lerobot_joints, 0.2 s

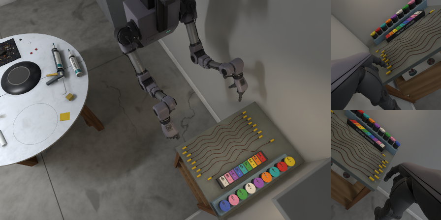R joints 33 -2 94 -2 -90 0, 622 -259 138, 0 0 -100, 100 0 0, 45, tips 15 6 121, 24 87 123, 5 44 74, -11 40 66, -27 37 60. L joints 33 -2 94 -2 -90 0, 622 259 137, 0 0 -100, -100 0 0, 71, tips 15 12 123, 26 -104 124, 5 -43 74, -11 -40 66, -27 -37 60. Torso joints 562. Base. Camera 897 -479 1367, -33 20 -92, 54 84 -1
{"right_j1.pos": 32.9, "right_j2.pos": -2.0, "right_j3.pos": 94.0, "right_j4.pos": -2.2, "right_j5.pos": -89.9, "right_j6.pos": -0.2, "right_grip.pos": 47, "right_thumb_x.pos": 15.2, "right_thumb_y.pos": 5.5, "right_thumb_z.pos": 121.5, "right_index_x.pos": 24.2, "right_index_y.pos": 87.3, "right_index_z.pos": 122.9, "right_middle_x.pos": 5.0, "right_middle_y.pos": 43.5, "right_middle_z.pos": 74.2, "right_ring_x.pos": -11.3, "right_ring_y.pos": 39.6, "right_ring_z.pos": 66.1, "right_little_x.pos": -27.0, "right_little_y.pos": 37.4, "right_little_z.pos": 59.6, "left_j1.pos": 32.7, "left_j2.pos": -1.9, "left_j3.pos": 94.2, "left_j4.pos": -1.9, "left_j5.pos": -89.6, "left_j6.pos": -0.1, "left_grip.pos": 74, "left_thumb_x.pos": 15.0, "left_thumb_y.pos": 12.3, "left_thumb_z.pos": 123.0, "left_index_x.pos": 25.8, "left_index_y.pos": -104.4, "left_index_z.pos": 124.5, "left_middle_x.pos": 5.0, "left_middle_y.pos": -43.4, "left_middle_z.pos": 74.2, "left_ring_x.pos": -11.3, "left_ring_y.pos": -40.2, "left_ring_z.pos": 66.3, "left_little_x.pos": -27.0, "left_little_y.pos": -37.4, "left_little_z.pos": 59.6, "t1.pos": 562.0, "forward.pos": 0.0, "left.pos": 0.0, "turn_left.pos": 0.0}

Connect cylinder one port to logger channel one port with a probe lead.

{"right_j1.pos": 33.2, "right_j2.pos": -2.0, "right_j3.pos": 94.2, "right_j4.pos": -2.2, "right_j5.pos": -90.4, "right_j6.pos": -0.2, "right_grip.pos": 47, "right_thumb_x.pos": 15.2, "right_thumb_y.pos": 4.7, "right_thumb_z.pos": 121.8, "right_index_x.pos": 24.2, "right_index_y.pos": 87.5, "right_index_z.pos": 122.9, "right_middle_x.pos": 5.0, "right_middle_y.pos": 43.5, "right_middle_z.pos": 74.0, "right_ring_x.pos": -11.2, "right_ring_y.pos": 39.7, "right_ring_z.pos": 66.0, "right_little_x.pos": -26.7, "right_little_y.pos": 37.5, "right_little_z.pos": 59.6, "left_j1.pos": 33.0, "left_j2.pos": -1.9, "left_j3.pos": 94.3, "left_j4.pos": -1.9, "left_j5.pos": -90.1, "left_j6.pos": -0.1, "left_grip.pos": 74, "left_thumb_x.pos": 15.0, "left_thumb_y.pos": 12.0, "left_thumb_z.pos": 123.1, "left_index_x.pos": 25.9, "left_index_y.pos": -104.4, "left_index_z.pos": 124.4, "left_middle_x.pos": 5.0, "left_middle_y.pos": -43.4, "left_middle_z.pos": 74.0, "left_ring_x.pos": -11.2, "left_ring_y.pos": -40.2, "left_ring_z.pos": 66.2, "left_little_x.pos": -26.7, "left_little_y.pos": -37.5, "left_little_z.pos": 59.6, "t1.pos": 537.4, "forward.pos": 0.1, "left.pos": 0.0, "turn_left.pos": 0.0}
